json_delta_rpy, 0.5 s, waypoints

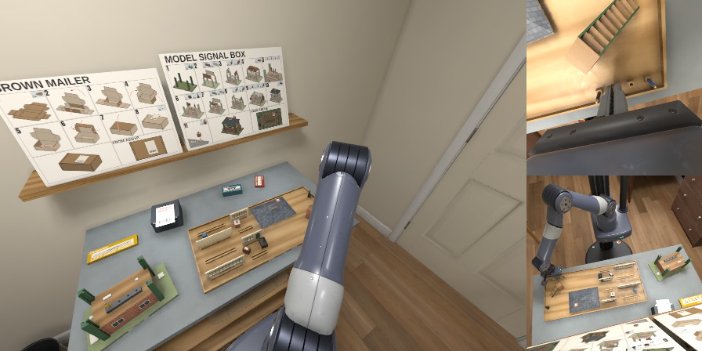R 379 -409 40, 0 0 -100, -4 -100 0, 4. Base. Camera 16 108 755, 68 -39 -62, -50 -87 0

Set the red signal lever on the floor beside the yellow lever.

{"arm": {"position": {"x": 0.7, "y": 10.7, "z": 41.7}, "rotation": {"roll": -0.1, "pitch": -0.1, "yaw": 0.0}, "grip": 0.00}, "base": {"forward": -0.1, "left": 0.0, "turn_left": 0.0}}
